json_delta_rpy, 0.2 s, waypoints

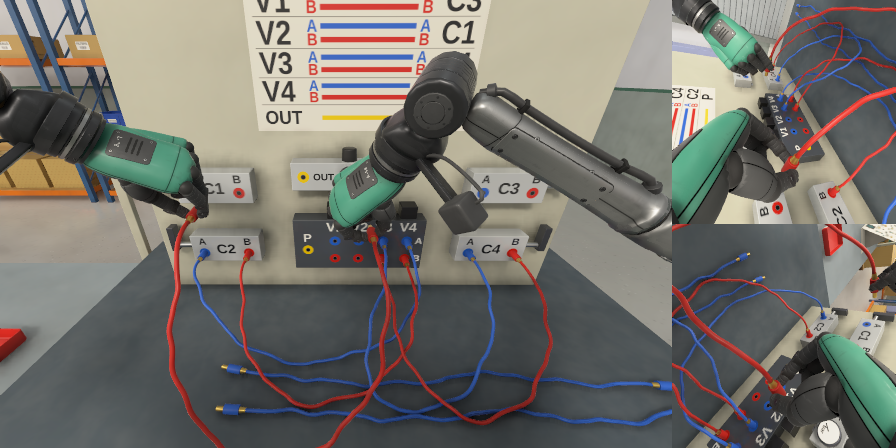R 506 -52 293, 58 -29 -76, 1 94 -35, 2, tips 15 35 125, 17 59 125, 7 45 62, -10 43 55, -22 42 50. L 505 207 328, 59 2 -81, -2 100 1, 2, tips 15 -35 125, 16 -59 126, 7 -45 63, -10 -43 55, -22 -42 50. Base. Head 0 22. Camera 137 -1 500, 89 0 -46, 0 -100 0

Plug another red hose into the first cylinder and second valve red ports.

{"right": {"position": {"x": 1.3, "y": 1.0, "z": -0.7}, "rotation": {"roll": -0.1, "pitch": 0.1, "yaw": 0.0}, "grip": 0.00, "thumb": {"thumb_x": 3.0, "thumb_y": 17.9, "thumb_z": -6.9}, "index": {"index_x": 2.1, "index_y": -16.7, "index_z": -6.0}, "middle": {"middle_x": 0.0, "middle_y": 0.1, "middle_z": 0.0}, "ring": {"ring_x": -0.4, "ring_y": -0.5, "ring_z": 0.4}, "little": {"little_x": 0.1, "little_y": 0.0, "little_z": 0.9}}, "left": {"position": {"x": 1.5, "y": 1.2, "z": -1.0}, "rotation": {"roll": 0.0, "pitch": 0.1, "yaw": 0.0}, "grip": 0.00, "thumb": {"thumb_x": 1.4, "thumb_y": -18.2, "thumb_z": -6.2}, "index": {"index_x": 3.0, "index_y": 17.3, "index_z": -6.8}, "middle": {"middle_x": 0.0, "middle_y": 0.0, "middle_z": 0.1}, "ring": {"ring_x": 0.0, "ring_y": -0.9, "ring_z": -0.4}, "little": {"little_x": 0.7, "little_y": 0.9, "little_z": 0.9}}, "base": {"forward": 0.3, "left": 0.3, "turn_left": 0.0}}
